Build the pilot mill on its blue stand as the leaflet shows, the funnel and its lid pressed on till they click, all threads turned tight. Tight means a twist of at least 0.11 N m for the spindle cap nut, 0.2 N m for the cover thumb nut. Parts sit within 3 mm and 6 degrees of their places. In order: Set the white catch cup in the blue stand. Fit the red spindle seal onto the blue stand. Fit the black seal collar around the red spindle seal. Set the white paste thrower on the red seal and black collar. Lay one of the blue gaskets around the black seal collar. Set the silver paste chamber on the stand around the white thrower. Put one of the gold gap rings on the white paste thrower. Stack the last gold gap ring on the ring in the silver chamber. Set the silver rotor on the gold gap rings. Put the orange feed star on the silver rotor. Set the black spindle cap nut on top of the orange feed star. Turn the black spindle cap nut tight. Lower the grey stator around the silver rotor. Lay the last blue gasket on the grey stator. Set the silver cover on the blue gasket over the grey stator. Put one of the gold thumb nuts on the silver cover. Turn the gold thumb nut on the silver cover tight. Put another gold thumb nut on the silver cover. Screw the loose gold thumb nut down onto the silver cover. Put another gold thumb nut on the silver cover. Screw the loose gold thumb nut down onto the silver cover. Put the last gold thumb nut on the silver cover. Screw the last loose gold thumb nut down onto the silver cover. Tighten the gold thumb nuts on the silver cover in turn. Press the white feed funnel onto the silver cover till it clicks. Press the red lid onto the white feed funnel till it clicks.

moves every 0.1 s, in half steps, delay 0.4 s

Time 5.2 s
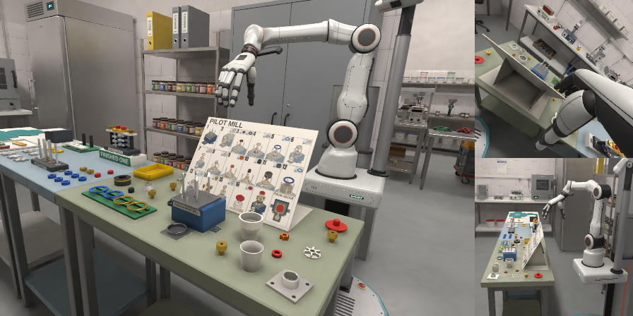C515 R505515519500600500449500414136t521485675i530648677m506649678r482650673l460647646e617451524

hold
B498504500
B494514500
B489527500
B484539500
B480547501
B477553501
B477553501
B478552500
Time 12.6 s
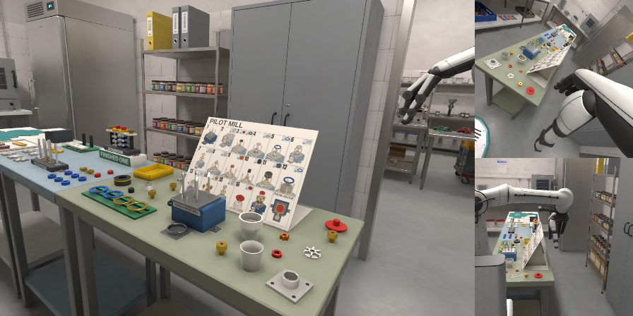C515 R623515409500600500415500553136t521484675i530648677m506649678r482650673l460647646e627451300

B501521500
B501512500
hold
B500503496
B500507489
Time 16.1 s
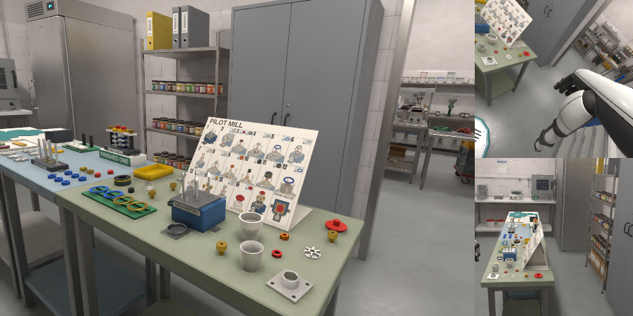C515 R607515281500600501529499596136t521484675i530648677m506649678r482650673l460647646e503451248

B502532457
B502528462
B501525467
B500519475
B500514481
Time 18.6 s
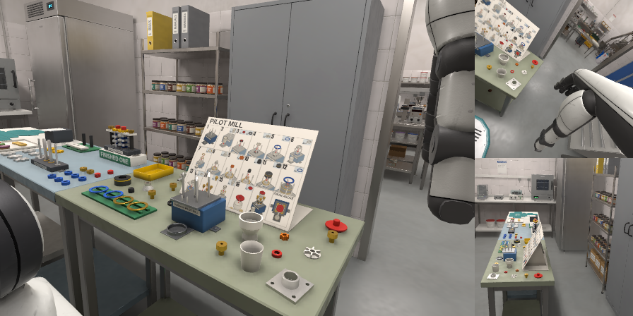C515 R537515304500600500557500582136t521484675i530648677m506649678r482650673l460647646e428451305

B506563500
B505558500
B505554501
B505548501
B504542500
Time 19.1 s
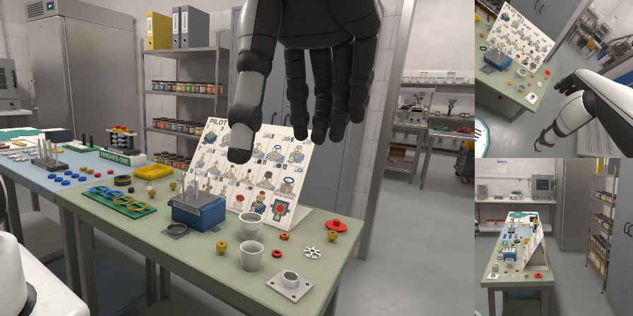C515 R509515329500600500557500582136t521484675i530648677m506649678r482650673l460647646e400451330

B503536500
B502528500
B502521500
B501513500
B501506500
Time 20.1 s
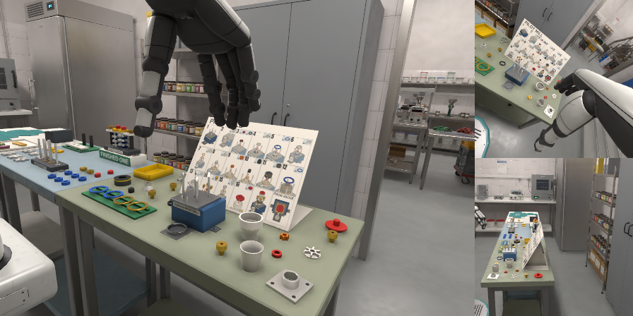C515 R482515352500600500557500582136t521484675i530648677m506649678r482650673l460647646e370451355

Rr500499500
Ri502500500m501500500r500474501l501492504
Ri503500500m502500500r501432485l504456509
Ri503500500m503500500r503414443l509417484
Rr503444429l509422443
Rr502480449l505462437
Rl501495460
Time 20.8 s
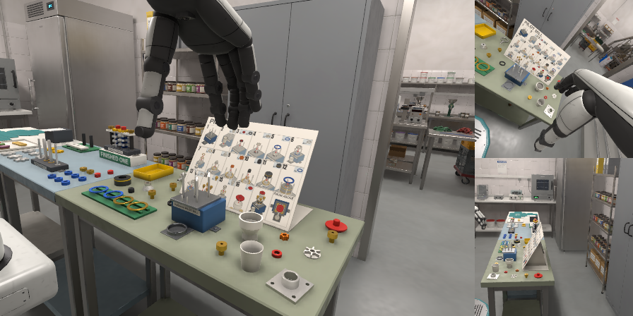C515 R482515352500600500557500582136t521485675i530648677m506649678r482642674l460645647e370451355

Rr500499497l500501489
Rt500502501i500495501m500498500r500501493l501500494
R508494508500504500500t500507501i500489501m500492500
R518490516502508502500t500513501i500486500m500488500
R528496524502512502500t500513501i500489500m500488500
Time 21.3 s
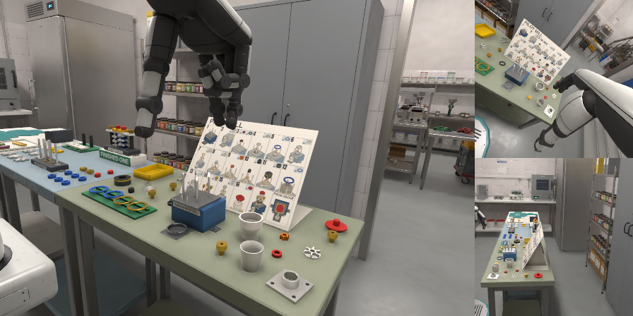C515 R482515352500600500557500582136t521484675i533648677m509649678r485556601l469555590e370451355

R534508531502516502500i500489500m500488500
R536518533502516502500i500487500m500488500
R536522533504516500500i500489500m500488500
R534526531504516500500t500502498i501488500m500488500
R532528528502516500500t500508499i501488500m500488500
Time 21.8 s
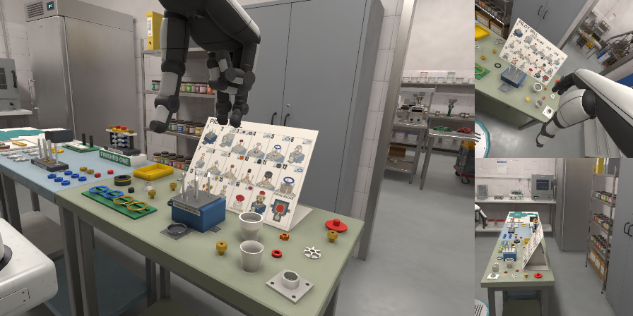C515 R486514356498600501562500579118t521495676i533633678m509637678r486557594l470555584e372451355

R532532528504518500500t500511500i500488500m500488500
R530534526504518500500t500512500i500495500m500488500
R526536524504516498500t500512500i500496500m500495500
R526538522504516498500t500512500m500496500
R524540520504516500500t500512500
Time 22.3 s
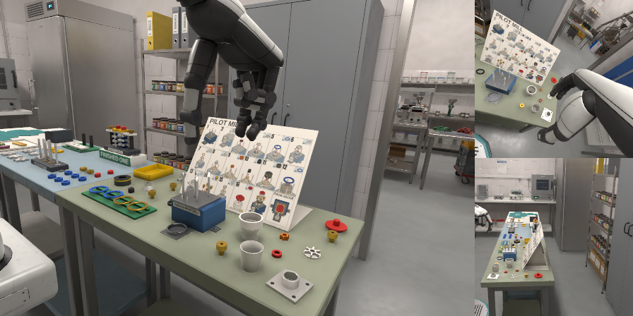C515 R494519363496600504572501569094t522502677i534615678m509619678r486557594l470555584e376451353

R522544520502516500500t500506499i499496499m500495499r500500499
R518546518504518500500t499500500i499500500m501500500
R516548516504518498500t499500500i500501500m501500500
R514548512504516498500t501513499i500495500m500495499r500500498l500501498
R512550510504516500500t500502500i501501500m500501500r501500500l500501500
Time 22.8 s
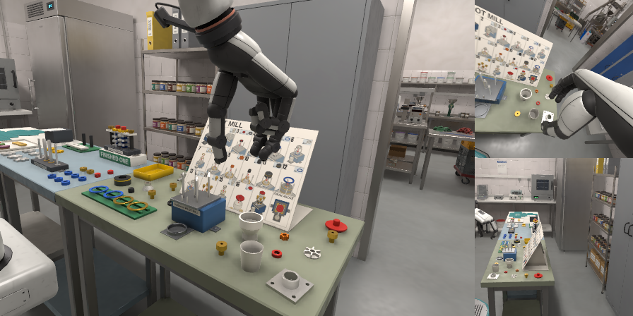C515 R503530371494600508583500556061t522523677i534605678m509606678r486557594l470555584e381451353

R510550508502516500500t500499500i500502500r500500501l500500501
R508550508502516498500m500504501r500500501
R506550506504516498500
R504552504504516500500
R502554502502514500500
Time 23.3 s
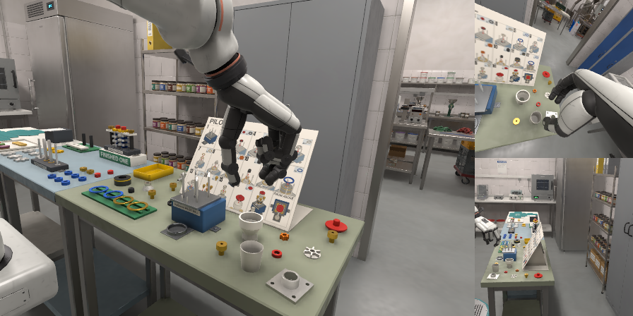C515 R508544375494599512591500542048t522532676i533602678m509602677r486557593l470556583e385451353

R502550502502512498500
R500546502502510498500
R500538502502506500500
R500520500
hold
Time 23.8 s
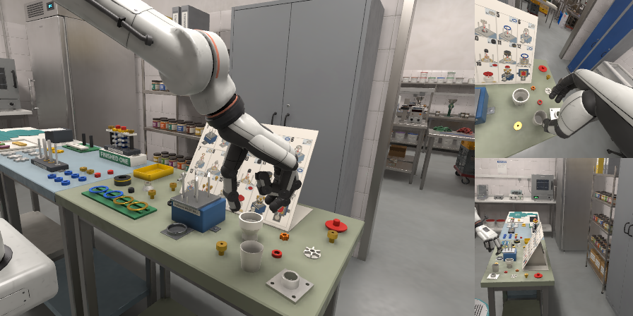C515 R510558377496599516596500528057t521527676i533605678m509606678r486557594l469555585e389452353

R498498500
hold
hold
hold
hold
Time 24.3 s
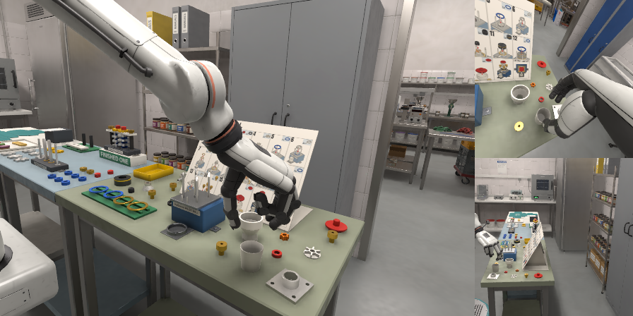C515 R510566377496598517597499524057t521527676i533605678m509606678r486557594l469555585e392452353

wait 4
R496514502500502500500
R494532504
R492546504
R494548504
R496550502
R500546500500500500500
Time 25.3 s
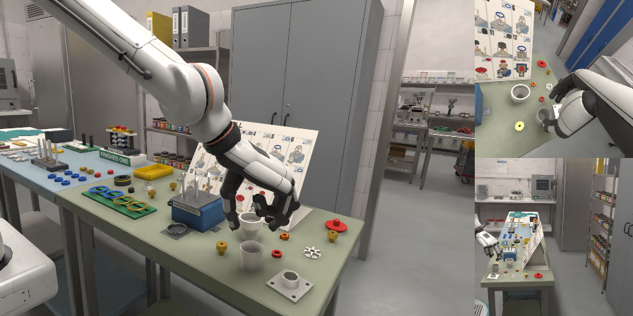C515 R510569377496598517597500523057t521527676i533605678m509606678r486557594l469555585e393452353

R500534500
R498518500
R498506500
R498502500
hold
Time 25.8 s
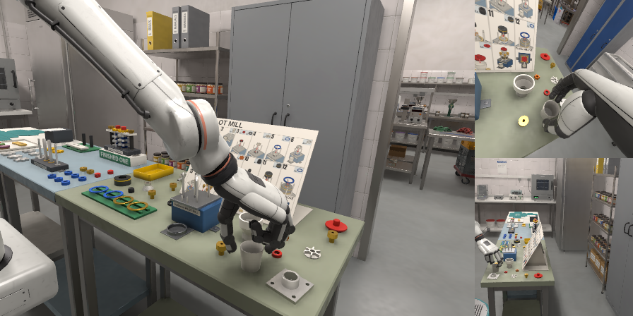C515 R509582378496598517597500523057t521527676i533605678m509606678r486557594l469555585e400454353

Rt500503500i500498500m500497500
Rt500505500i500496500m500495500
Rt500505500i500496500m500495500
Rt500504500i500496500m500495500
Rt500503500i500496500m500495500
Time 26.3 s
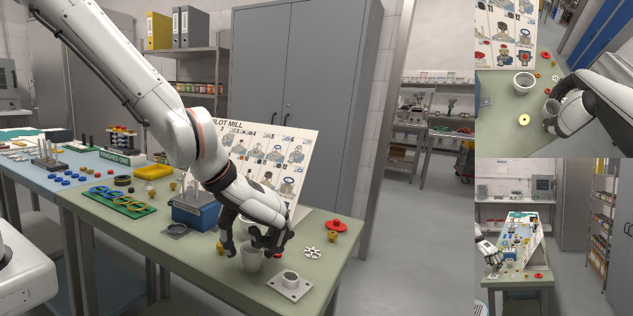C515 R509584378496598517597500523057t521527676i533605678m509606678r486557594l469555585e402454353

Rt500503500i500496500m500495500
Rt500503500i500496500m500495500
Rt500499500i500496500m500500499
Rt500502500i500499500m500498499
Rt500506499m500497499r500501497l501500498
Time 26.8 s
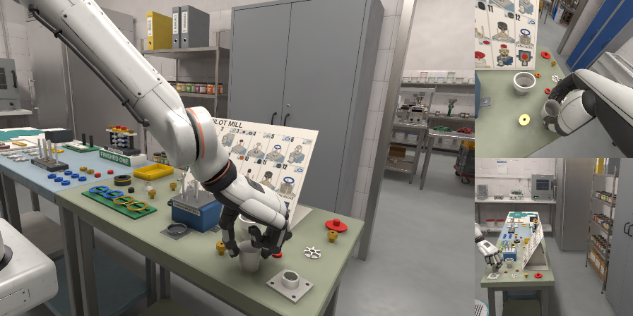C515 R509584378496598517597500523044t521533676i533599678m509598678r486557594l469555585e402454353

Rt501509498i500499499m500496499r500500496l501501496
Ri500498499r500500496
Ri500496499m500495499r500500496l501501496
Rt500507499r500500496l501501497
Rr500501496l501501497
Rr500501496l500501497
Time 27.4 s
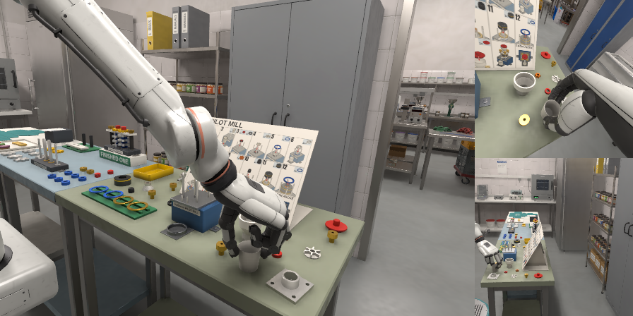C515 R509584378496598517597500523041t522534676i534597678m509596678r486557591l470556582e402454353

hold
R498492500r499501496l500501497
R498482500
R498468500r499501497l500501497
R496454500500504500500
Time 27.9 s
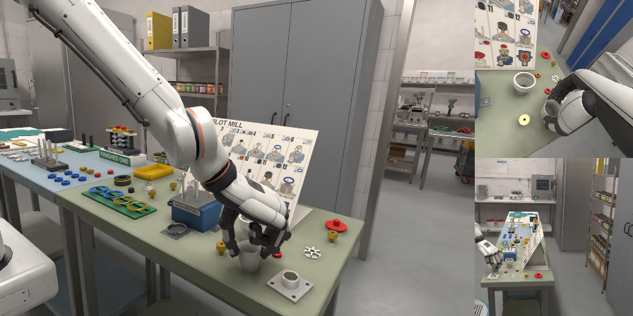C515 R509584378496598517597500523041t522534676i534597678m509596678r486558585l470558577e402454353

R490452506500510500500r500502498
R478462514500516500500
R470472520500520500500
R470476520500520500500
R472484518500516500500
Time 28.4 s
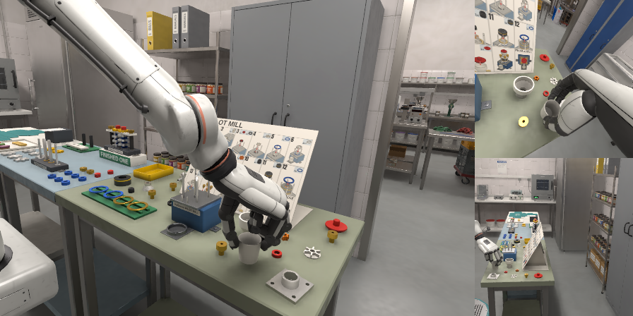C515 R509577378497598517598500521041t522534676i534597678m509596678r486559581l469559573e397453353

R472490518500514502500
R472492520500516502500
R472492520500516500500
R472492520500516500500
R470492520500516502500
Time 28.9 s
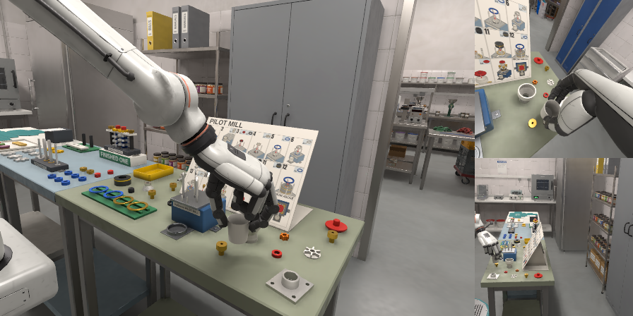C515 R502570382500598518600499505041t522534676i534597678m509596678r486560580l469559572e383451353

R468494520500516502500
R468496520500516500500
R462496525500520500500
R451496533500528502500
R443496539500532502500
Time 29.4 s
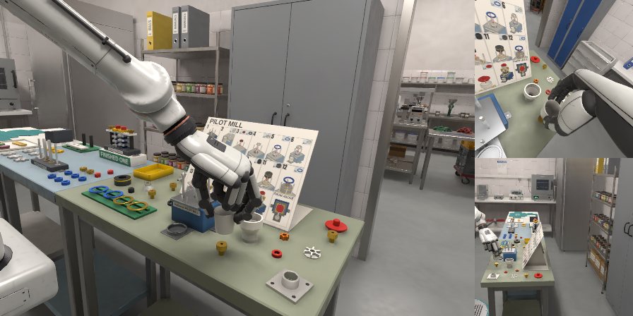C515 R494568387503598517599499490041t522534676i534597678m509596678r486560580l469559572e374451352

R437500541500534502500
R433506543500536502500
R433510543500536502500
R435518543500534504500
R441528539500532504500
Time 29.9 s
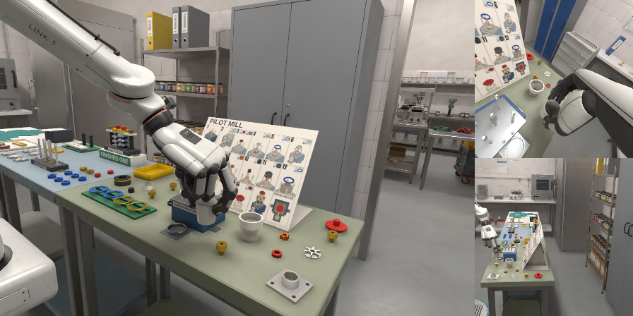C515 R482566395507598516594499467041t522534676i534597678m509596678r486560580l469559572e368452347

R452536531500526506500
R470540520500514506500
R486534508502506504500
R494518502502502504500
hold
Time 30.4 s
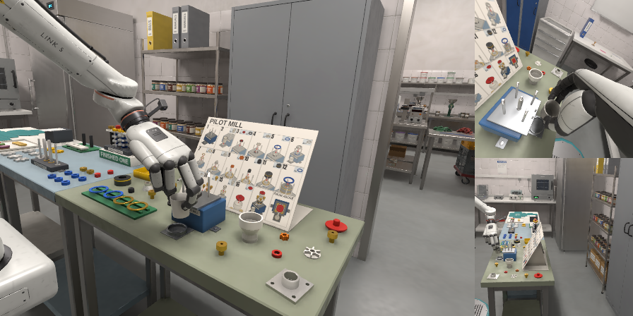C515 R465570405514598512578497437041t522534676i534597678m509596678r486560580l469559572e374451348

hold
hold
hold
hold
hold
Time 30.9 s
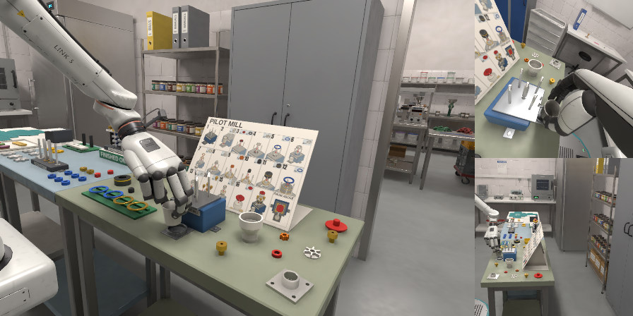C515 R461576408512599511573499432041t522534676i534597678m509596678r486560580l469559572e378451353

R502510496
R506520496
R506520498
R504514502
R502508504
R504504506
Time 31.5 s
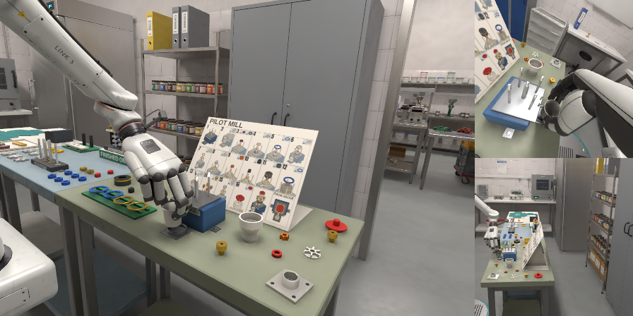C515 R461578408512599511573499432041t522534676i534597678m509596678r486560580l469559572e379451354

R506502506
R504500506
R502500504
R502502500
R500506500
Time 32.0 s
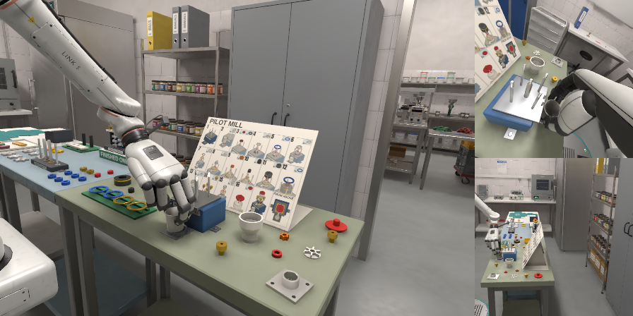C515 R462581409512599511573499432041t522534676i534597678m509596678r486560580l469559572e381451357

R500510500
R500512500
R500510498
hold
hold
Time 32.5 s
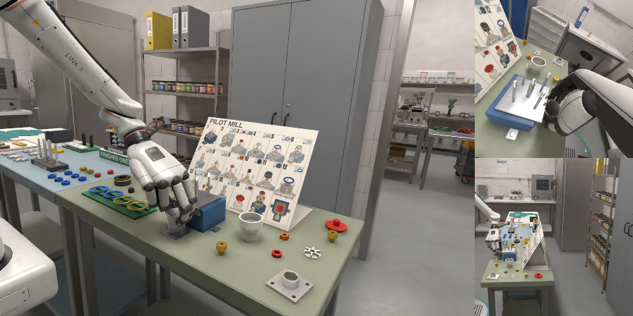C515 R463582410512599511573499432041t522534676i534597678m509596678r486560580l469559572e382451359

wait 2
R500500498t500506499i499498500m500497499
Rt500502500i500499500m500499500
Rt500499500i500501500m500501500
Rt500499500i500501500m500501500
Rt500498500i500502500m500502500
Rt500498500i500503500m500503500
Rt500497500i500504500m500503500
Rt500499500m500505500r500497504l500499502
Ri500502500r500497509l501497507
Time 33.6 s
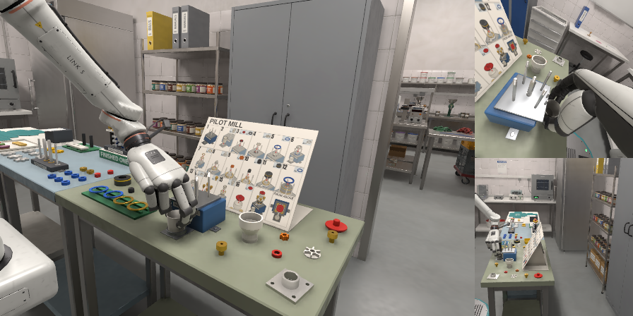C515 R463583410512599511573499432044t522532676i534598678m509597678r486560580l469559572e383452360

Rl500498505
Rr500500504l501497505
Rr500500503l501498504
Rr500500503
Rr500500503l501500503
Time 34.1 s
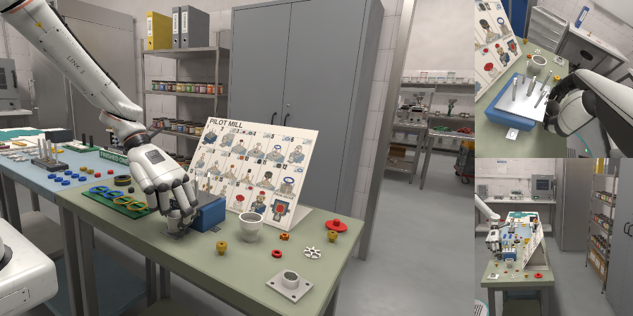C515 R463583410512599511573499432051t522530676i534602678m509603678r486557586l469557577e383452360

Rr500500503
R498496498r500500503l500501502
R498482498
R498470498
R496466496
R490470492
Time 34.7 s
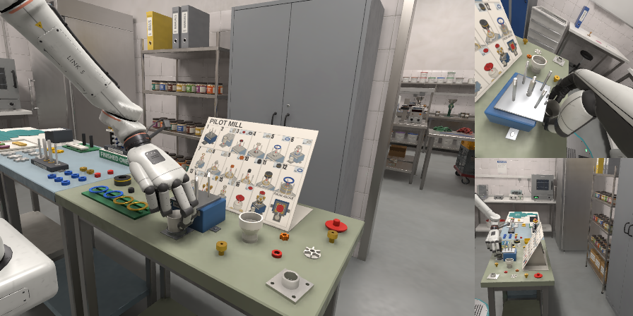C515 R463583410512599511573499432051t522530676i534602678m509603678r486557592l470555583e383452360

R482482488
R480492486
R486498488
hold
hold
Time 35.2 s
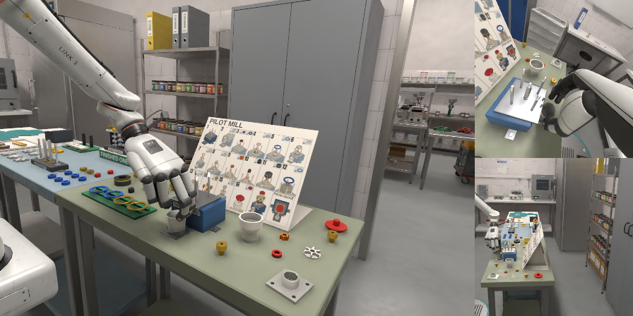C515 R462576409512599512573499432051t522530676i534602678m509603678r486557594l470555584e379451354

hold
Rt499498501i499503501m499499499
R500500500t499489502i497514503m498487492
Rt499473502i494529502m498465467
Rt500463499i491533499m500464447
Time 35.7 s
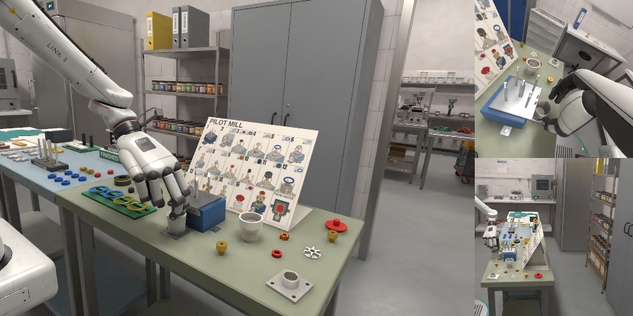C515 R459576407512599512573499432051t522530676i534602678m509603678r486557594l470555584e377451351

Rt501467496i492529495m501477444
Ri494516496m502493468
Rm501499485
Rm500500494
hold
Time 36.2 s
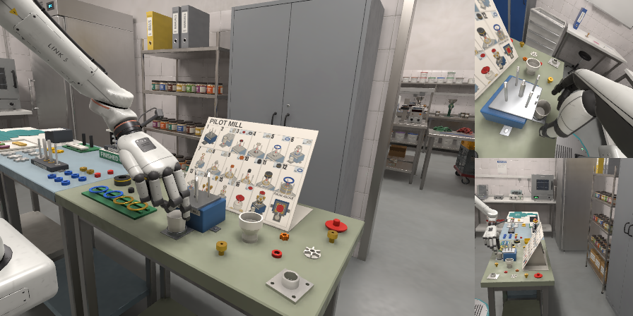C515 R459576407512599511573499432075t521503679i528632680m507568642r486557594l470555584e377451351

hold
R508486496500492500500t500512502i500495502
R516472494500486500500t500518502i500490502
R528468490498482500500t500516501i500488501
R540472489498480500500t500512500i500492499
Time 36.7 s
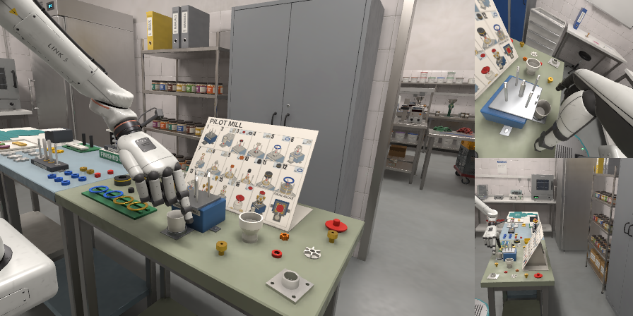C515 R459576407512599511573499432099t522484675i522648676m509561606r486557594l470555584e377451351

R548480487498478500500t500511500i500495498
R552482485498478500500t500514500i500493499
R550486483498478498500t500512500i500488500
R550490485498478498500t500510496i500487500
R550492485498480498500t500508492i500487499
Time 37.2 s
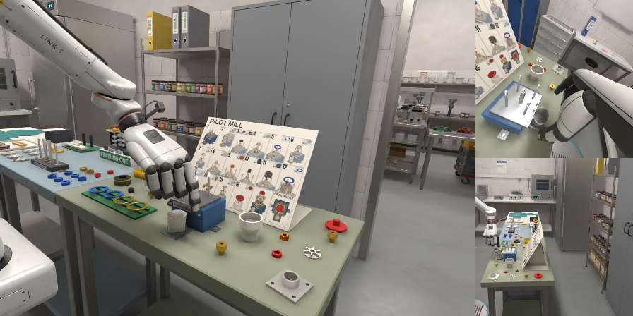C515 R465570405510599512582499442072t522504677i522633679m509561606r486557594l470555584e373451347

R552494487498480498500t500509485i499488491
R552496485498478498500i500488484
R552496485498478498500t500503491i502489481
R550498485498478498500t502507492i503490488
R550498485498478498500t502512494i502490495
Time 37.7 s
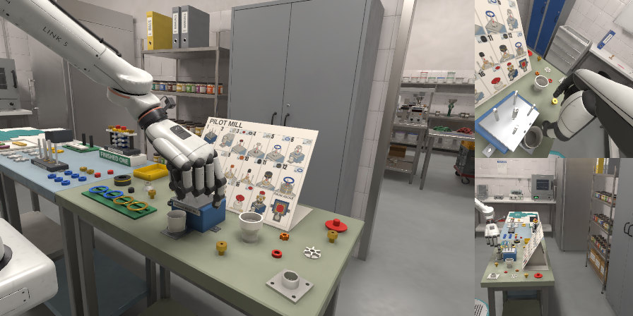C515 R478567402506599512592499461045t522523673i522616678m509561606r486557594l470555584e372451348

R550500485498480496500t502515494i500499502m500500498r500500499l501500499
R552502485498480496500t500496500i500499500m500501500r499500500l501500500
R550504485498478498500t500497500i500497499r499500500
R552504485498478498500t500499500r500500501l500500501
R550506485498480498500t501512496i502489495m500500497r500500497l500501498
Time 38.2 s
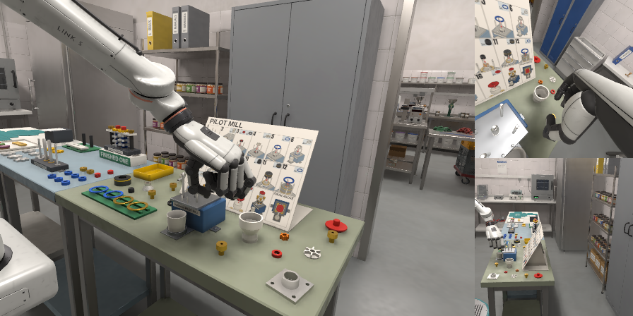C515 R492566398503599511598499482022t524535656i524596656m509561606r486557594l470555584e377451352

R546508485500480498500t500503500i500499500m500499500r501500500l500500501
R542510487500480498500t500503499i500497499m500500499r500500499l501500500
R542514487500482498500t500497502i499504502m500500502r500500501l500500501
R542518487498482498500
R540520489498482496500
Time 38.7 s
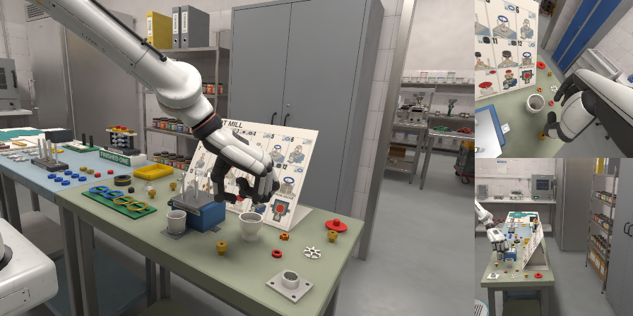C515 R507567394502599510600498503014t524541653i525591655m509562605r486557593l470556584e388452356

R536526491500480496500
R530534490500480498500
R524538492500484498500
R516538496
R506530500
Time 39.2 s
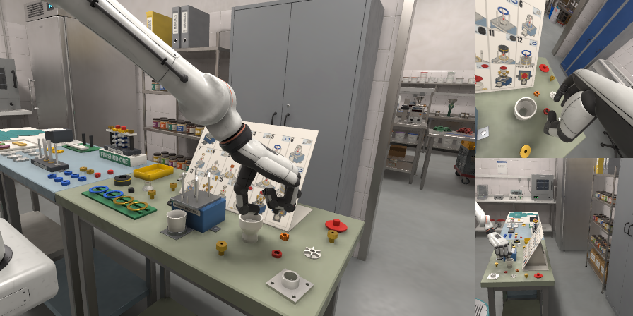C515 R519572391501600509598497521014t524541655i524592656m509562605r486557593l469556584e401454357

R500516500
R498502500
hold
R498498502500498500500
hold
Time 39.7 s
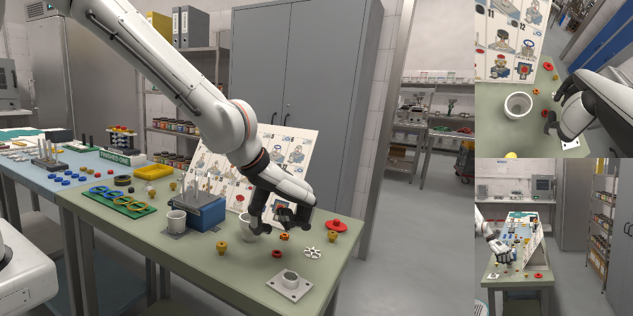C515 R525581389501600509595497532014t524541655i524593656m509562606r486557593l469556584e412458357

R498498500500500500500
hold
hold
hold
hold
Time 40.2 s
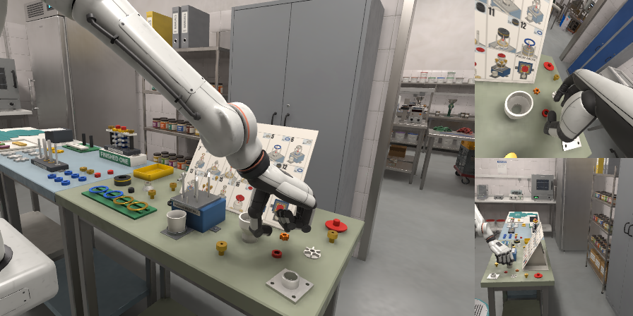C515 R525582389501600509594496533014t524541655i524593656m509562606r486557593l469556584e413458357

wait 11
R496510498
R496524498
R498536498
R498540500
R498540500
R498536500
R498524500
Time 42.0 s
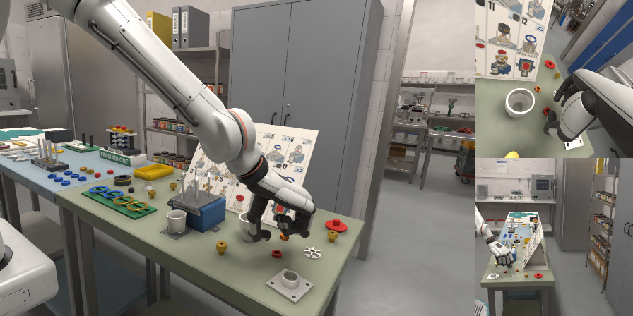C515 R525585389501600509594496533014t524541655i524593656m509562606r486557593l469556584e414459357

R498514500
hold
hold
hold
hold
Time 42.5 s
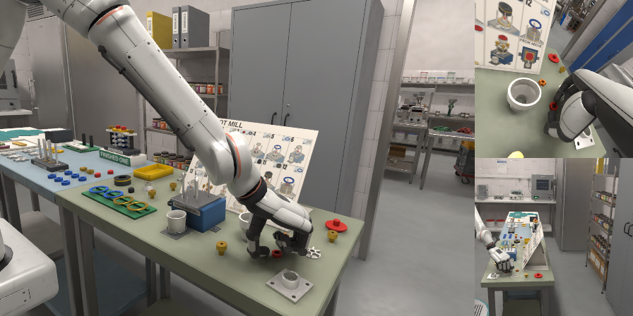C515 R525595389501600509594496533014t524541655i524593656m509562606r486557593l469556584e420462358

R498500500
R498502500
hold
hold
R500494500
R500488500t500504500i500498500
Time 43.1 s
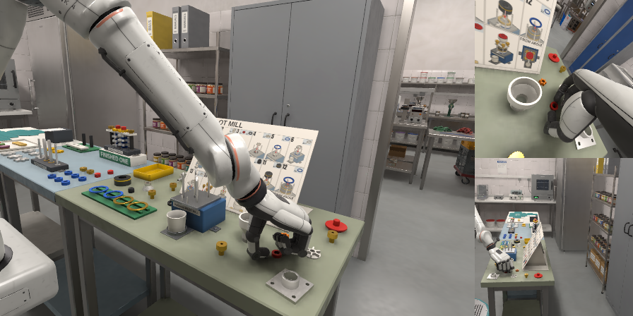C515 R525596389501600509594496533014t524541655i524593656m509562606r486557593l469556584e421462358

Rt500507500i501495500
Rt500506500
R498498500t500503500i500495500
Ri500495500
Rt500501500i500495500
